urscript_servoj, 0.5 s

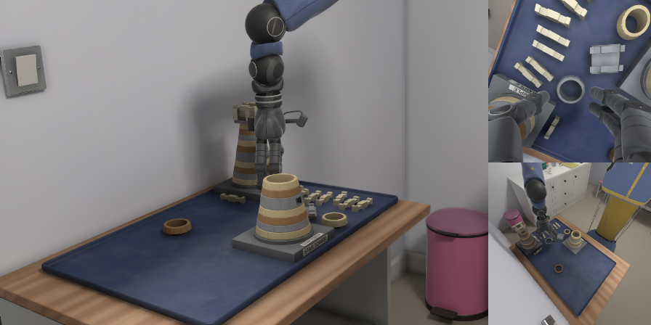R joints 102 35 -124 100 -62 5 39, 772 -229 70, 0 0 -100, -42 91 0, 72, tips 0 -48 177, 15 46 178, -15 46 178. Torso joints 703. Base. Camera -23 945 515, 58 -77 -27, -81 -58 -7
servoj([1.7791, 0.6114, -2.1578, 1.7452, -1.0904, 0.0839, 0.6748])
rq_move(135)
set_thumb([0.000, -0.048, 0.177])
set_index([0.015, 0.046, 0.178])
set_middle([-0.015, 0.046, 0.178])
set_torso([0.703])
set_base([0.000, 0.000, 0.0000])

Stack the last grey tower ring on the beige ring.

servoj([1.7438, 0.6072, -2.1612, 1.7299, -1.0714, 0.0596, 0.6667])
set_base([0.000, 0.000, 0.0002])
